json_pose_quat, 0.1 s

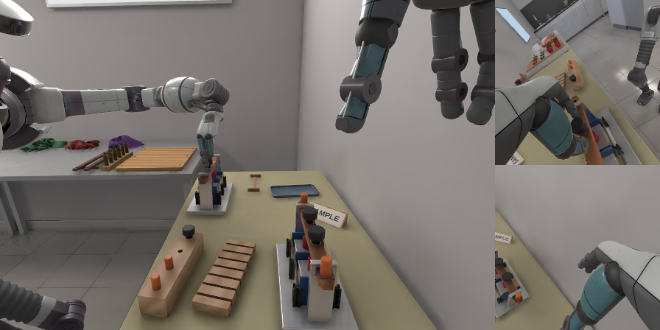R 680 -611 430, 0 0 -100, 100 0 0, 119, tips 21 -14 152, 30 130 154, 6 130 155. L 644 107 176, 0 2 -100, 40 92 1, 25, tips 22 -26 153, 22 -90 155, 9 -53 88. Base. Camera 446 -784 461, 35 88 -32, 93 -37 -2
{"right": {"position": [0.680, -0.611, 0.430], "rotation": [0.000, -0.707, -0.707, 0.000], "gripper": 0.119, "thumb": [0.021, -0.014, 0.152], "index": [0.030, 0.130, 0.154], "middle": [0.006, 0.130, 0.155]}, "left": {"position": [0.644, 0.107, 0.176], "rotation": [0.004, -0.203, -0.979, -0.008], "gripper": 0.025, "thumb": [0.022, -0.026, 0.153], "index": [0.022, -0.090, 0.155], "middle": [0.009, -0.053, 0.088]}, "base": [0.000, 0.000, 0.000]}

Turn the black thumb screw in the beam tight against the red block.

{"right": {"position": [0.679, -0.612, 0.430], "rotation": [0.000, -0.707, -0.707, 0.001]}, "left": {"position": [0.645, 0.107, 0.176], "rotation": [-0.002, 0.022, -1.000, -0.001], "gripper": 0.024, "thumb": [0.021, -0.026, 0.153], "index": [0.022, -0.089, 0.155], "middle": [0.008, -0.054, 0.092]}}
